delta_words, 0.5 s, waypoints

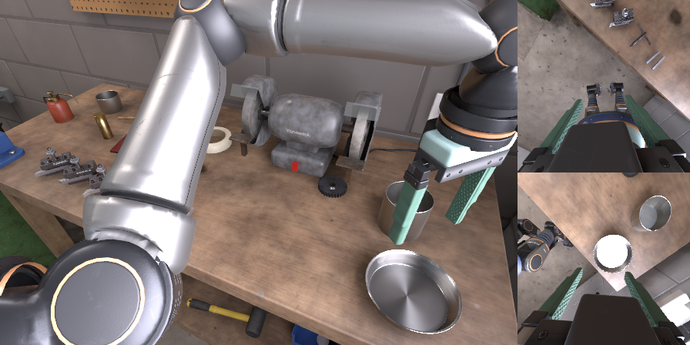R 201 307 251, 0 100 0, 94 0 33, 80. L -445 225 333, 0 100 0, 94 0 33, 80. Camera 527, -3 64 77, 100 5 0

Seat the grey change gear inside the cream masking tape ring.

R left 8 down 7 away 19 tipaway 3 cw 3
